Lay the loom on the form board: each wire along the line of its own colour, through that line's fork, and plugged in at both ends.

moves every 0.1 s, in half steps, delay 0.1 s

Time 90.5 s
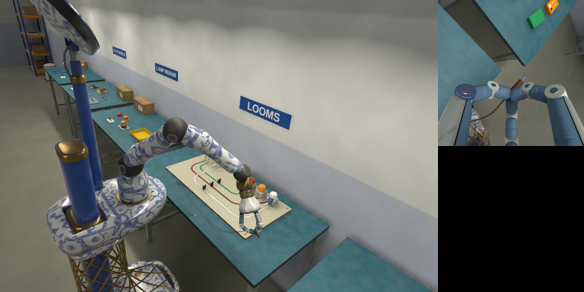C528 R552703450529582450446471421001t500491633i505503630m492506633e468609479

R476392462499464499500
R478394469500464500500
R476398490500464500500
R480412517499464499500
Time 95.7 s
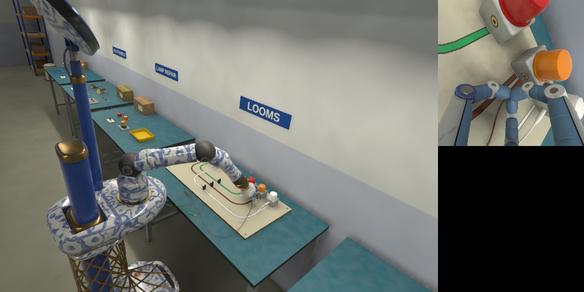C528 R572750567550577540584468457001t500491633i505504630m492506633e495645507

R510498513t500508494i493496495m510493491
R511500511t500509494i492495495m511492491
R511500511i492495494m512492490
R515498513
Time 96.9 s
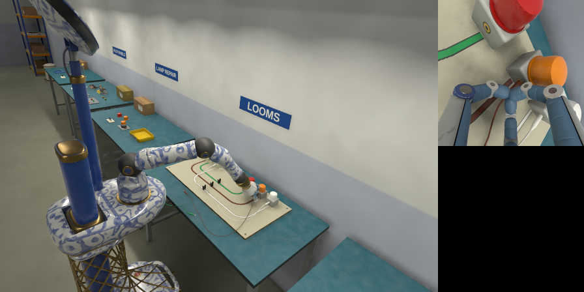C528 R573750570550577540584468456001t500490633i505502630m491505633e495644513

R496498496t500498499i505503502m499500499
R494490494t500492501i509505503m492503500
R490480493t500489501i509505503m489505501
R485464490500498500500t500492500i507504501m492504500
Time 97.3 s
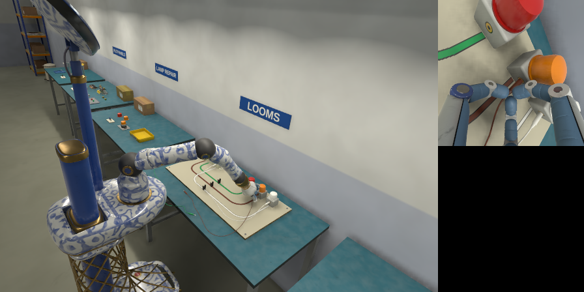C528 R572748569550577540584468456015t500484633i513507632m486508632e495643509

R477450486500496500500t500497500m497502500
R455438486499486501500
R431440487499476501500
R411454492499470504500
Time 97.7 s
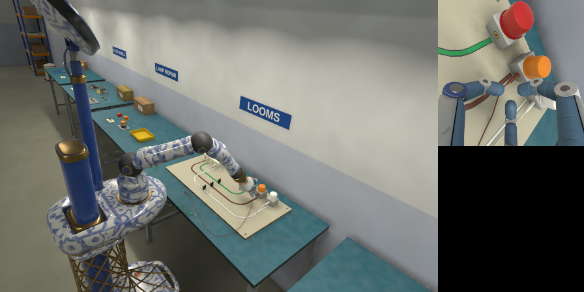C528 R563737566546577544588468465023t500481633i517509633m483510632e490630503

R401472499499468504500
R397488506497466503500
R395500508497466503500
R394506512499466504500
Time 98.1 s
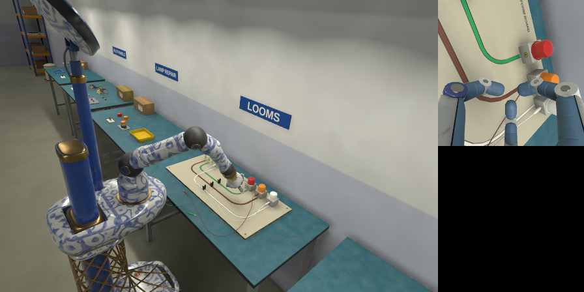C528 R542733566534579551594468486023t500481633i517510633m483510632e485624493

R394510515499468504500
R395512513497468503500
R395512513497468503500
R395512513497468503500
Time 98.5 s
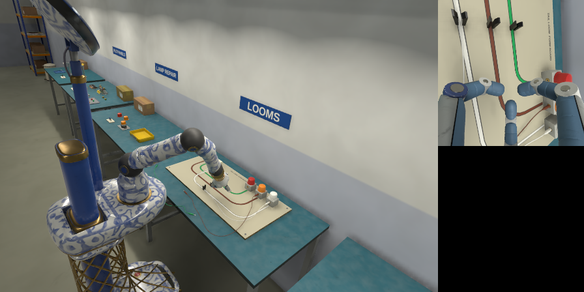C528 R520735569521580556595469508023t500481633i517510633m483510632e483623488

R394512515497468503500
R397514512497468503500
R397516515497468503500
R398520513499468501500
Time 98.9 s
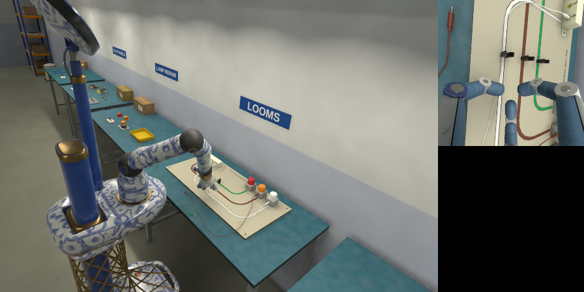C528 R498739572508582557591471530023t500481633i517510633m483510632e483624487

R398524513497468500500
R401530511496468501500e521528516
R405536512496468501500e525536520
R419540509499472501500e527542521
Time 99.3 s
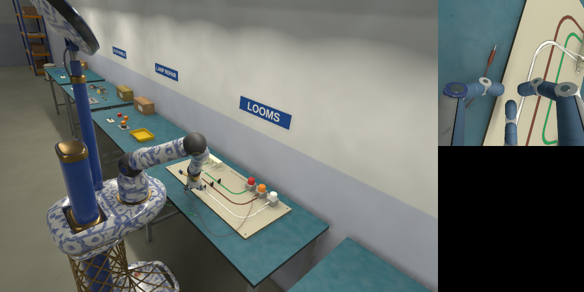C528 R479744575496583556583472548023t500481633i517510633m483510632e486628488

R435542505499478501500e525544523
R455534503499486501500e520540514
R472524503
R487512501
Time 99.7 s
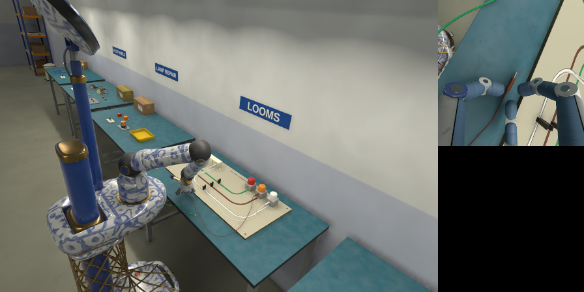C528 R466752576488583554576472559023t500481633i517510633m483510632e492639492

hold
R500500500
R500500500
R501502501
R510508507499502499500
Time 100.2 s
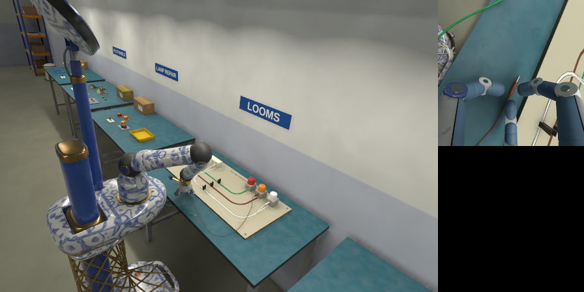C528 R466753576488583554576473559023t500481633i517510633m483510632e492640492

R518516513
R523520514
R518520513500502500500
R511518509
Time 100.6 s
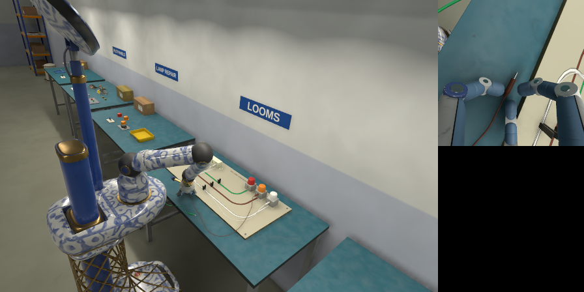C528 R469756578489584553576473559023t500481633i517510633m483510632e493641495

R506516503t500503500i498499500m502499500
R500510500t500506500i496498500m504498500
R500506500
R501506501t500505500i496497500m504497500
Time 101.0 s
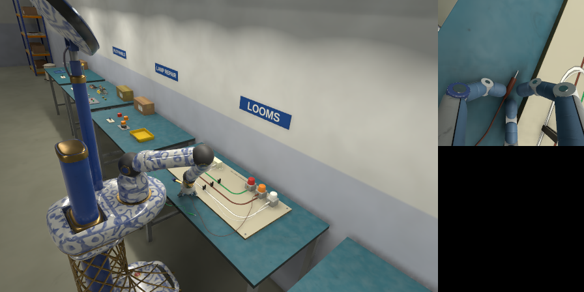C528 R470759579489584553577473558017t500484633i514508633m486509632e494644496

R501508501t500504500i496497500m504497500
R501508501t500504500i496497500
R501508501t500505500i495498500m503497500
Rt500505500i495498500m503496500
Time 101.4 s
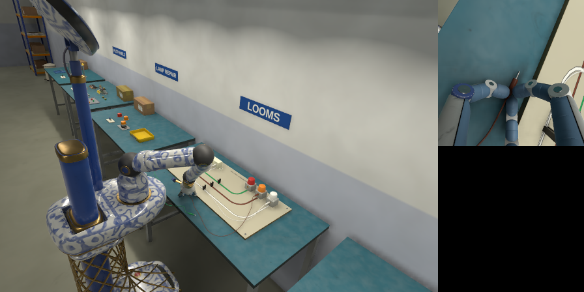C528 R470759579489584553577473558007t500489633i510505633m490508632e494645496

Rt500501499i498499499m501498499
R503508503500500500500t500504497i494497496m505495496
hold
Rt500505497i493497496m505495496
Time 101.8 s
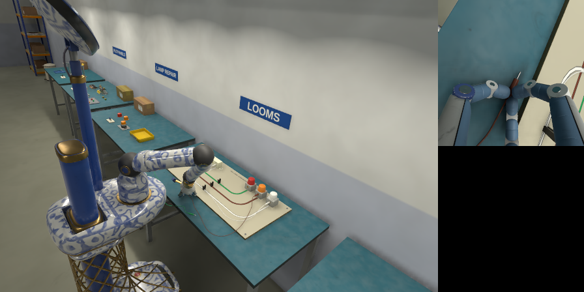C528 R470759579489584553577473558005t500490633i507504631m491507633e494644496

R503506503i495497497m506495495
R503500503t500506497i495497498m507494495
R501492501t500507496i495497498
R501478501i495497497m508493493
